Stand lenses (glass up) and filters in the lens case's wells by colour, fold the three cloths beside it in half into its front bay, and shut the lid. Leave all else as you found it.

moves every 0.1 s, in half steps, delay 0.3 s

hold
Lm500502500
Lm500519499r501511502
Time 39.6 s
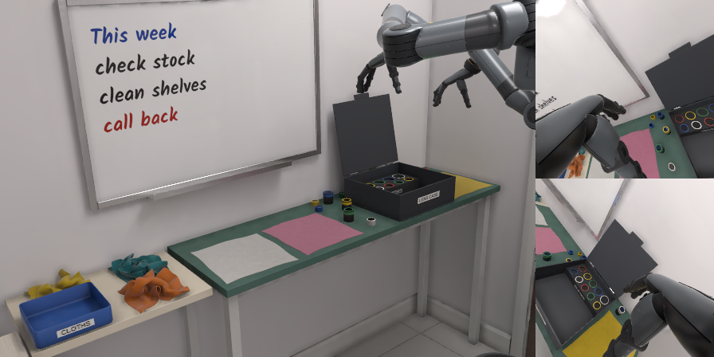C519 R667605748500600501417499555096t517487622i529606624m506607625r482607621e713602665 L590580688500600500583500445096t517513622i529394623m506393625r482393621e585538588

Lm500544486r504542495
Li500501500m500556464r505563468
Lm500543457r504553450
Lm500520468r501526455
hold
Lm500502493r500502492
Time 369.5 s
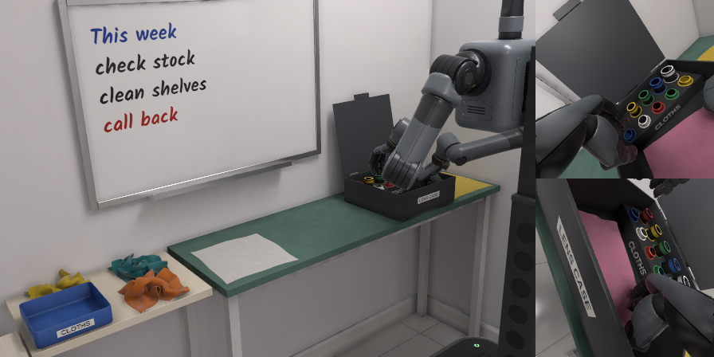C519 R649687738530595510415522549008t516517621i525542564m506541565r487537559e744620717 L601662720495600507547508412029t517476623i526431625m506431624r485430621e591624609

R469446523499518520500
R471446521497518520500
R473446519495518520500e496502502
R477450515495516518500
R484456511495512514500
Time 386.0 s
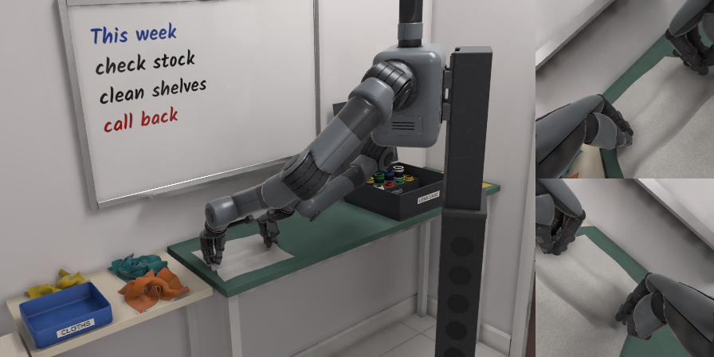C519 R495693644498600500436499577000t513547618i523541621m506557622r487548621e586630674 L456693617499600499544500410000t516454624i524447626m506448624r487452621e521604540

hold
Rr500499500
Rm500495498
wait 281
R500492500t507516492i499488493m500495498r500501500 L502500496t506470483i498523489m500510494r500499500
R500484500t505505498i500502500m500499499r499507500 L502492496t504487493i499511495m500503497r499494500
R498480500502500500500t503489504i501514503m500505501r499516502 L500482498502500502500t502509500i501494500m500492500r499487500
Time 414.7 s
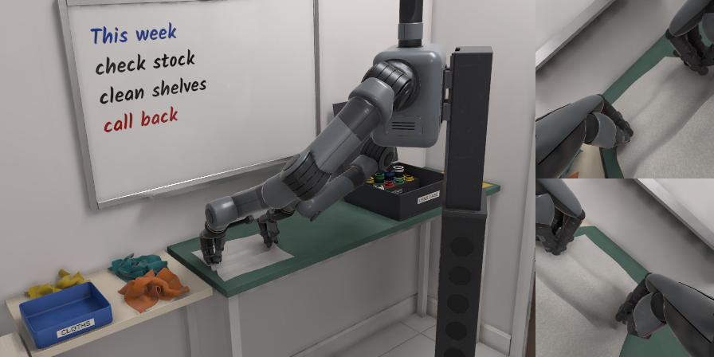C519 R495693644498600500436499577000t513548618i523541621m506557623r487548621e586630674 L456693617499600500544500410000t515451623i524447626m506447625r487452621e521604540

R498480504506500500500t504482505i502521503m500507502r499512500 L498476502506500502500t503514500i501489499m500491500r499489500
R496480506i501516503r499508499 L494478506t501517501m500491500r499492500
R496486510t503486504i501514502r500504498 L490484510m500495500r499494500
R493496514t501495501 L489492516
R491502514 L489498516
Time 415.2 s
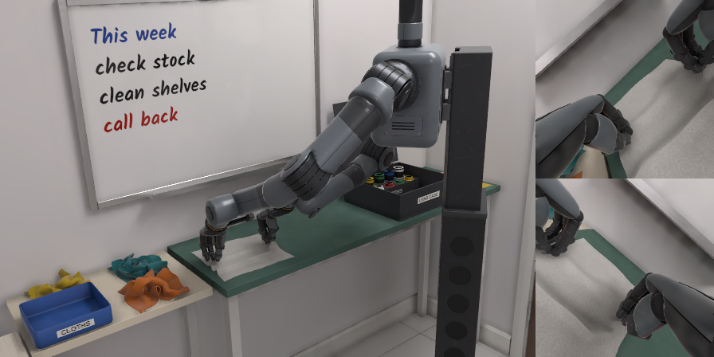C519 R494688645498600503436496577010t516535622i525559624m506563624r486561621e586630675 L456689617499600502544502410008t517463623i525439625m506439624r486440621e521603537

R494502510 L494500510
hold
hold
hold
L500500500t497517500
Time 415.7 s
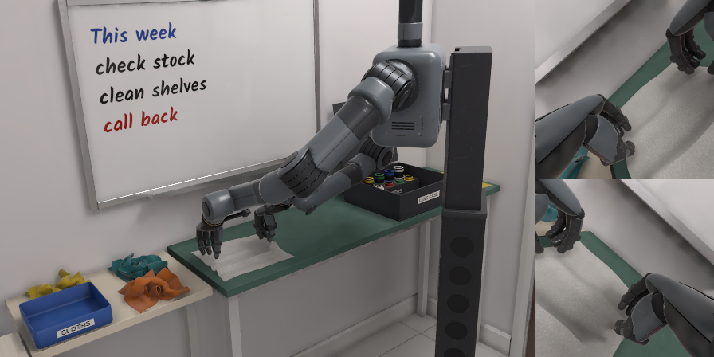C519 R493687647498600503436497577017t516530623i525563625m506564625r486564620e585630676 L454688620499600502544502410017t517470623i525436625m506437624r486436621e520603540

Lt495530500
hold
hold
hold
hold
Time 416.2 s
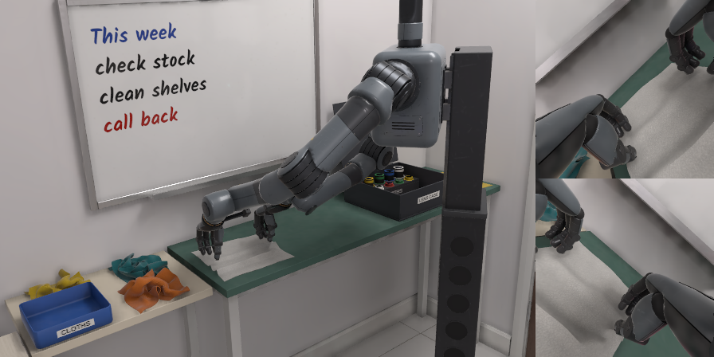C519 R493687647498600503436497577017t517530623i525564625m506564625r486564620e585630676 L454688620499600502544502410037t513489624i525436625m506437624r486436621e520603540

hold
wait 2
Rt498483500
Rt496471500
hold
Rt497483500
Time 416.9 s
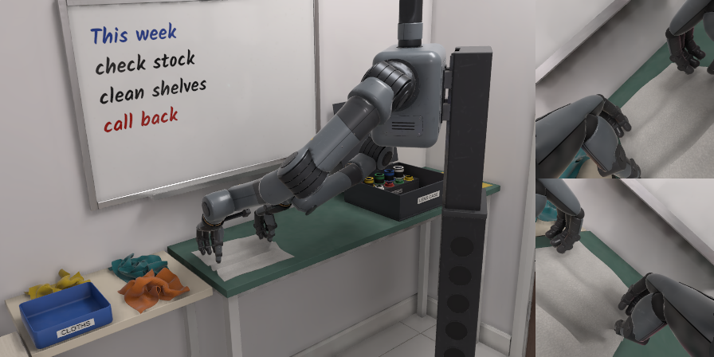C519 R493687647498600503436497577017t516530623i525564625m506564625r486564620e585630676 L454688620499600502544502410047t512500623i525436625m506437624r486436621e520603540

hold
hold
hold
hold
hold
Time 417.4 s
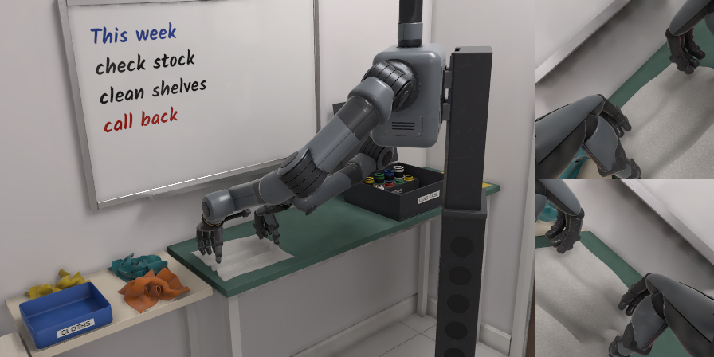C519 R493687647498600503436497577047t512500624i525564625m506564625r486564620e585630676 L454688620499600502544502410047t512500623i525436625m506437624r486436621e520603540

R502496496502500502500 L502498496502500502500
R504494492506500502500 L506494492506500504500
R507492486508502504500 L511492486508500506500
R509490482510502508500 L513490482510500506500
R511488476514500509500 L517486479514500509500
R511488474516500509500 L517484475518500511500
R511488472516500511500e486496493 L519486473518500511500
